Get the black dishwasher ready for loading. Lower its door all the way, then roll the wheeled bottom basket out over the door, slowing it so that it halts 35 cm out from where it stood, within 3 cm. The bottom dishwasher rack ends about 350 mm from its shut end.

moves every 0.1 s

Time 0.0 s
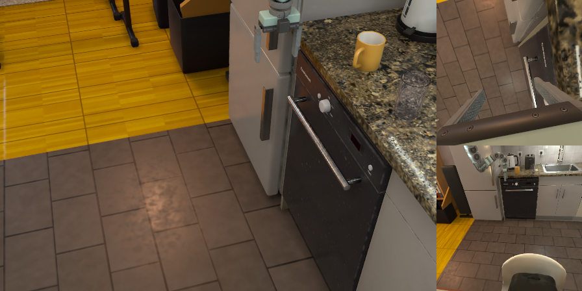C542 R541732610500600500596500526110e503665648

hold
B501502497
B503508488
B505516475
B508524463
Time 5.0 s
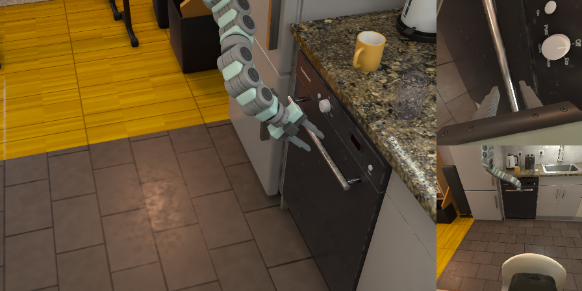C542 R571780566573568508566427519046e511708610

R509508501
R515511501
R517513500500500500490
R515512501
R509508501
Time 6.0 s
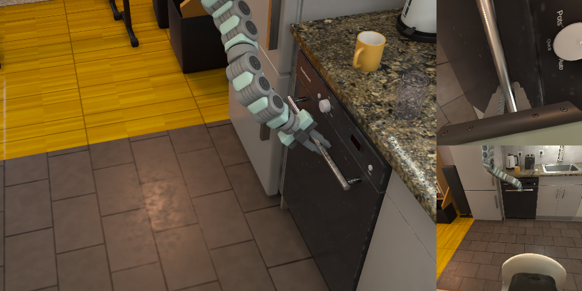C542 R580787567573568509565427519022e513711607

hold
hold
R496500499
R492501498
R485502496500500499500
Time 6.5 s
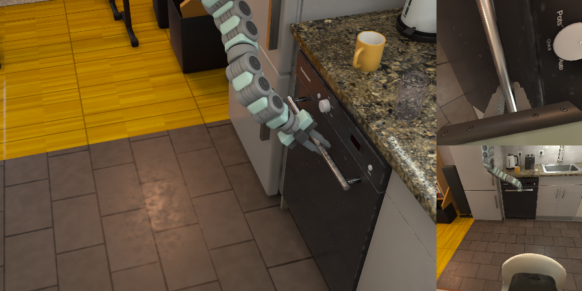C542 R579787567573567509565426519022e512711607

R476504493500500498500
R463507489501500497500
R448510485501500497500
R439514482501500498500
R448515484500500498500
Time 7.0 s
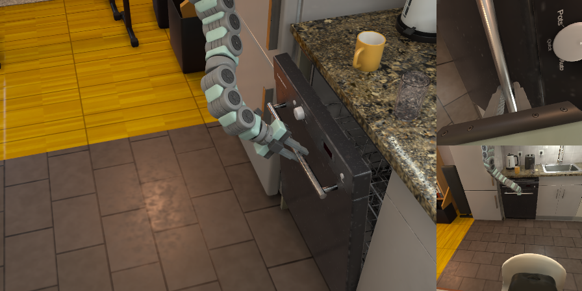C542 R560791561579560510559421517022e501718602

R454516486500500498500
R452518485500500498500
R449521484500500499500
R452522485500500498500
R458522487500500499500
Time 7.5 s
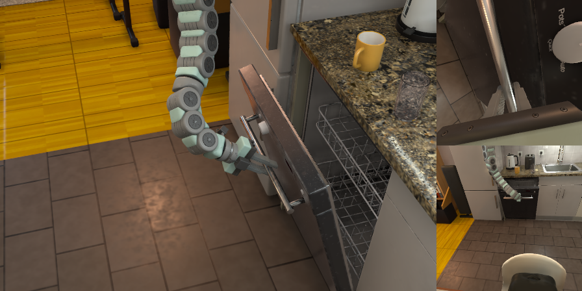C542 R537799555584553512551415515022e480726590

R465520489500500499500
R476515492
R485510495499501501520
R493505497
hold
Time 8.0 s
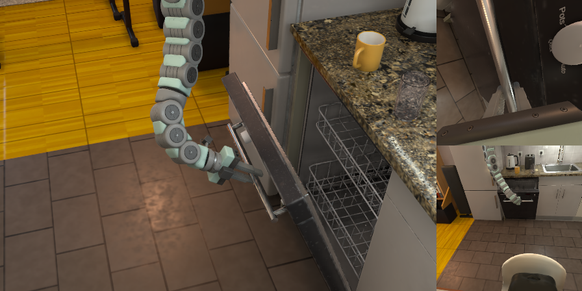C542 R528804552585551512549414514022e468728582

hold
hold
hold
hold
R500501500500500500500
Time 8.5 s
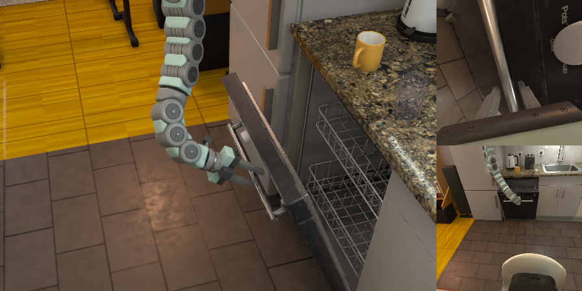C542 R528805552584552512551415515042e468728583

R499500499
R494496499500500501500
R488492499500500502500
R479484497499499504500
R474474494499499505460
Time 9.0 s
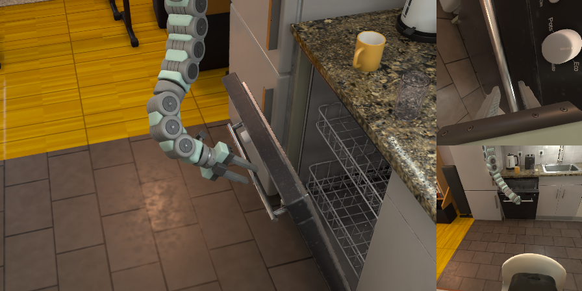C542 R521799551582556512555418516042e468727586

R479467494498499507460e502490516
R487463497498499509460e502489518
R492459497498499510500e498487516
R493454495498499511464e492484511
R494449496498498512500e489482505
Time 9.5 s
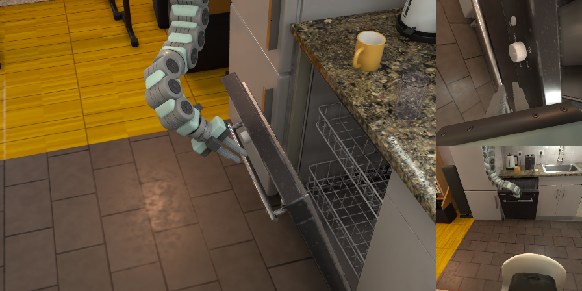C542 R514777549568572510570431520013e468720595

R499447497498498513500e482480499
R510451501498498513500e480480493
R524458506498498512500e488480486
R536466510498498511500e498481480
R544473513499499511500e506481473
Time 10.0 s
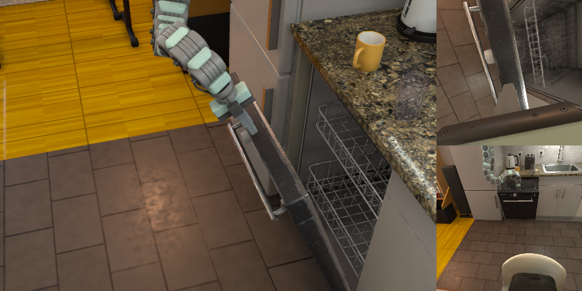C542 R522756551550586508583450524000e462709591

R546483514499499510500e512482467
R544496513498499510500e516483464
R537512511498499510500e517485464
R529528508499500509500e518491472
R519536506499500508500e519500485
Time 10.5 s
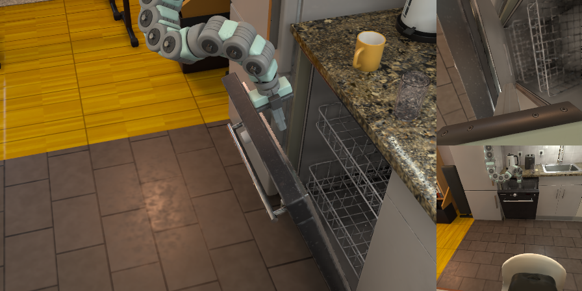C542 R544760557530595506592470527000e471701573

R509534502498500506500
R501526499498500504500
R491518496499500503500
R484512495499500502500
R480511494499500502500
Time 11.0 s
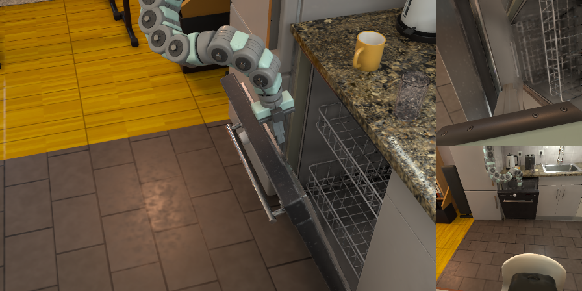C542 R542770556523597504593477527000e474703572

R472515491499500503500
R463519489498500505500
R454522487497500507500e474497501
R449526485497500508500e473497500
R448527485497500508500e475498501
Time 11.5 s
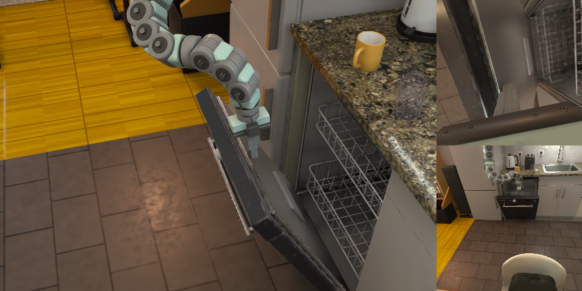C542 R520781550513599500595488528000e462702573

R449528485497501508500e478500502
R450530486497500508500e482503502
R451532486497500509500e485504501
R452534486497500509500
R454535487497500508500
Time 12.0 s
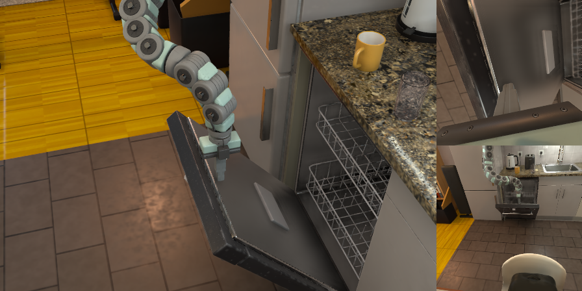C542 R495798543499600495596502528000e453704574

R455536487496500508500
R457538488496500509500
R458540489497500509500
R460541489497500508500
R463541490497500507500e507518500
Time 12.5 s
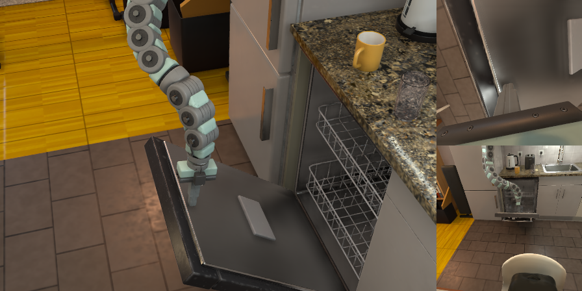C542 R476817537487599490595516528000e452713575

R466539491497500507500e512518499
R473533493497500506500
R482523496498500504500
R489513499499499503500
R494506500
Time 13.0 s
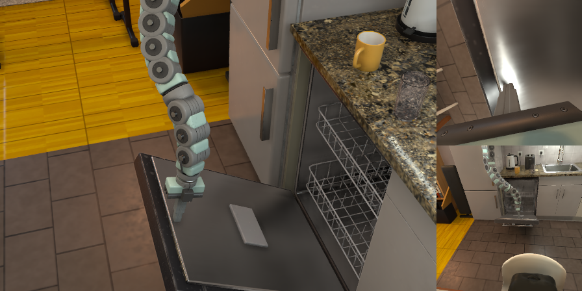C542 R464832534478597487593525528000e459720574

hold
hold
hold
hold
hold
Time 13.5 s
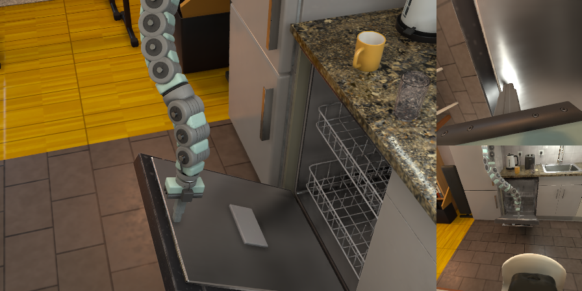C542 R463833534478597487593525528000e459720575

R499501500
hold
hold
hold
hold
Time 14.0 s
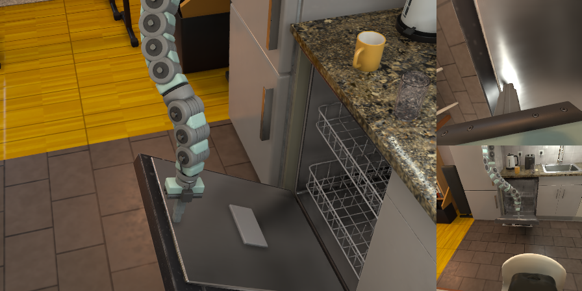C542 R463833534478597487593525528000e459721575

R499503500
R499507500e500507500
R500511501e498512500
R501515501e498516500
R501519500e500519500
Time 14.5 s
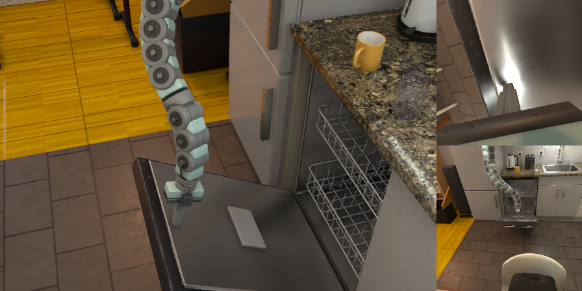C542 R463838533477596487593526528000e459725575

R502523500e501522500
R501525501e503524500
R501527501e505524501
R501526501e504523501
R502523501e501522500
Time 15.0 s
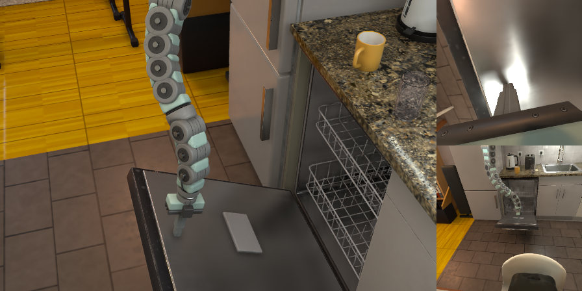C542 R463852534477596487593526528000e461737575

R501521500e499521500
R501521500e499521500
R501523501e500522501
R502522501e499521501
R502522501e499521500
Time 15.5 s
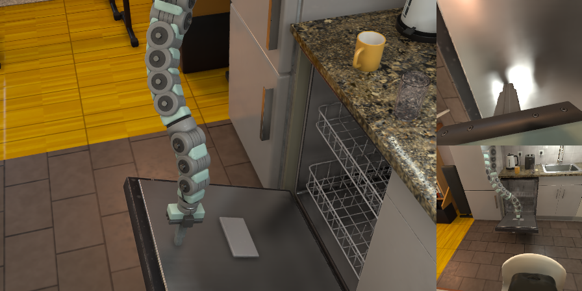C542 R463863533477596486593526528000e461749575

R500523500e500522500
R502525501e501523501
R502522501e499522501
R502522501e499521500
R501523501e501522500
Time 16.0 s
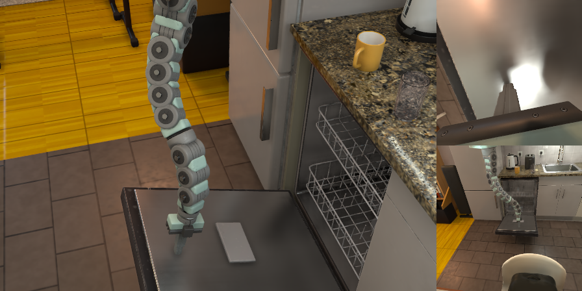C542 R462875533477596487593526528000e461761575

R503523502e501522501
R503520502e499520501
R502522501e500521500
R503524502e501522500
R505524502e501522500
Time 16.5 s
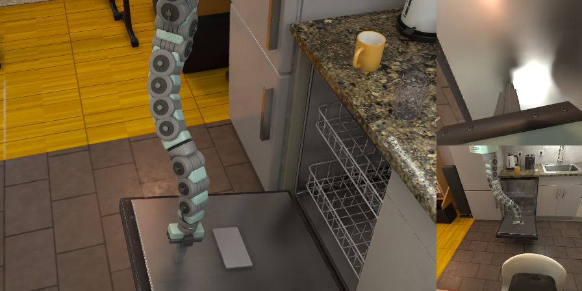C542 R463886533477596487593526528000e461772575

R503522501e500522501
R503523501e501523501
R505524502e502522500
R505524502e502522500
R505523502e502522501
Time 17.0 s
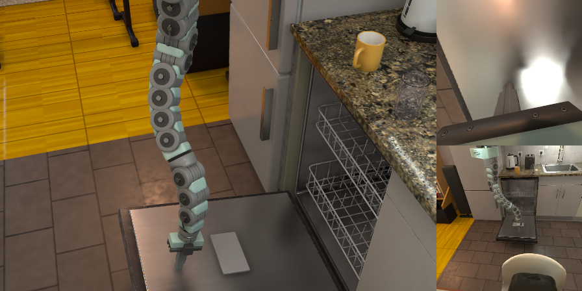C542 R462898533477596486592526528000e460784575

R505523502e501522501
R506524503e501522500
R507523503e500521500
R507520503e498520500
R507516503e496517501
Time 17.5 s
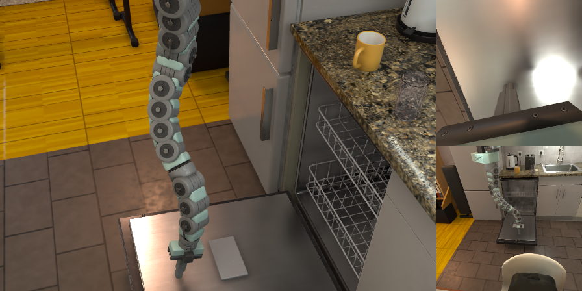C542 R462908533476596486592527528000e460795575

R507512503e498512501
R506509502e501506500
Re502502500
hold
hold
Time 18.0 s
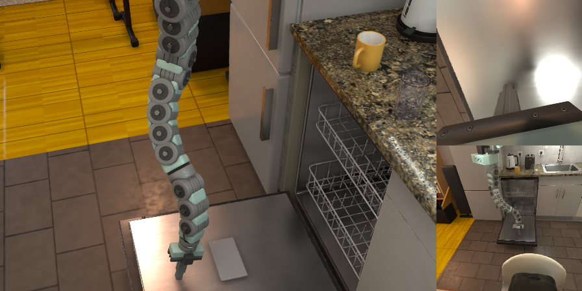C542 R461910533476596486592527528000e459798575

R507505503
R507507503
R510504504500501498500
R515497506500501497500
R517487507501500496500
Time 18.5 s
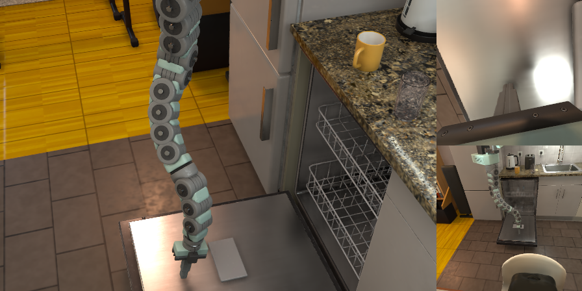C542 R466909535479597487593524527000e459798575

R519478507501500495500
R527474512502500494500
R539473517503500493540e493486502
R545475519503500492540e500489501
R546480518503500492540e505493503
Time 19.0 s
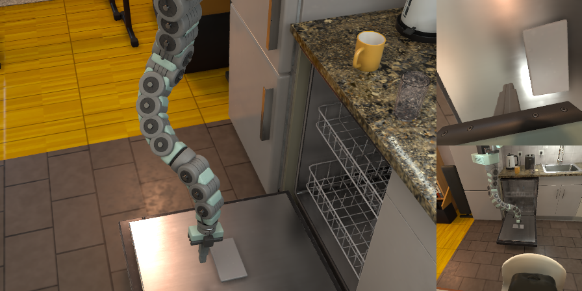C542 R485895542491599490595512528000e454792577

R546486521504500492540e511500504
R549490523504500492540e515503505
R550493521504500492537e518505505
R551494521504500492500e520505505
R551494521503500492500
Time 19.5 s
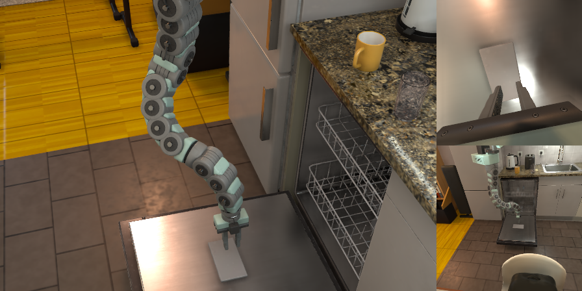C542 R512890554505600496596496528036e462793580

R550493521503499493500
R550494522504500493500
R550494521504500492500
R549494521503500492500e522504506
R548494522503500492500
